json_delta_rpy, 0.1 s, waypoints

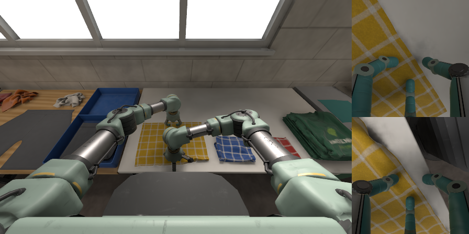R 347 9 841, -7 0 -100, -52 86 4, 48, tips 0 -32 146, 28 16 146, -28 16 146. L 627 18 845, 20 1 -98, 98 1 20, 48, tips 0 32 147, 28 -16 147, -27 -16 147. Base. Head 0 49. Camera 106 0 1502, 66 0 -75, 0 -100 0

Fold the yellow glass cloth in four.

{"right": {"position": {"x": 0.1, "y": -0.1, "z": -6.3}, "rotation": {"roll": 0.1, "pitch": -0.1, "yaw": 0.0}, "index": {"index_x": 0.1, "index_y": 0.1, "index_z": -0.1}, "middle": {"middle_x": -0.2, "middle_y": 0.0, "middle_z": -0.1}}, "left": {"position": {"x": 0.8, "y": 0.6, "z": -5.9}, "rotation": {"roll": 0.0, "pitch": -0.1, "yaw": 0.0}, "thumb": {"thumb_x": 0.0, "thumb_y": -0.5, "thumb_z": 0.0}, "index": {"index_x": 0.0, "index_y": -0.1, "index_z": -0.1}, "middle": {"middle_x": -0.1, "middle_y": 0.0, "middle_z": -0.1}}, "base": {"forward": 0.1, "left": -0.3, "turn_left": 0.0}, "head": {"pan": 0.5, "tilt": -0.1}}
